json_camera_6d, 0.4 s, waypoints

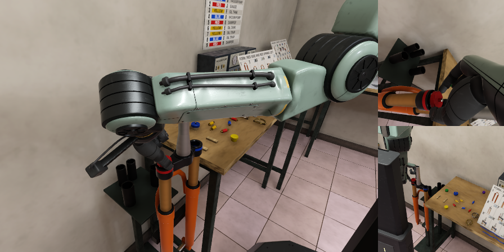R -66 80 505, 40 65 64, -51 -42 75, 21, tips 20 30 149, 20 85 150, 9 54 75, -13 52 67. Base. Camera 622, 3 -88 -48
{"arm": {"position": [-0.066, 0.080, 0.505], "rotation": [-0.759, 0.629, -0.165, -0.513, -0.423, 0.747], "gripper": 0.021, "thumb": [0.020, 0.030, 0.149], "index": [0.020, 0.085, 0.150], "middle": [0.009, 0.054, 0.075], "ring": [-0.013, 0.052, 0.067]}, "base": [0.000, 0.000, 0.000]}

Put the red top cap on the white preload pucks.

{"arm": {"position": [-0.064, 0.082, 0.506], "rotation": [-0.315, 0.820, -0.479, -0.938, -0.191, 0.290], "gripper": 0.022, "thumb": [0.019, 0.029, 0.148], "index": [0.020, 0.085, 0.150], "middle": [0.009, 0.054, 0.076], "ring": [-0.013, 0.052, 0.067]}, "base": [0.000, 0.000, 0.000]}
